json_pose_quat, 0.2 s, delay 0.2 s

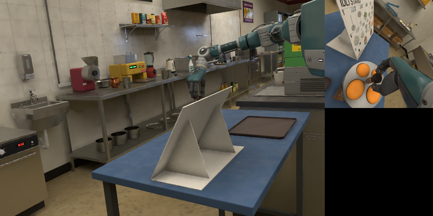R 420 -555 198, 0 -2 -100, 62 79 -2, 33, tips 16 22 125, 23 70 125, 7 70 125, -11 43 56, -22 42 51. Base. Camera 484 886 440, 8 -98 -20, -99 -7 -9
{"arm": {"position": [0.420, -0.555, 0.198], "rotation": [0.006, 0.327, 0.945, -0.011], "gripper": 0.033, "thumb": [0.016, 0.022, 0.125], "index": [0.023, 0.070, 0.125], "middle": [0.007, 0.070, 0.125], "ring": [-0.011, 0.043, 0.056], "little": [-0.022, 0.042, 0.051]}, "base": [0.000, 0.000, 0.000]}

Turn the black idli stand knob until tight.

{"arm": {"position": [0.420, -0.555, 0.197], "rotation": [0.010, -0.073, 0.997, -0.007], "gripper": 0.034, "thumb": [0.015, 0.022, 0.124], "middle": [0.007, 0.071, 0.125], "ring": [-0.010, 0.039, 0.064], "little": [-0.021, 0.039, 0.057]}}
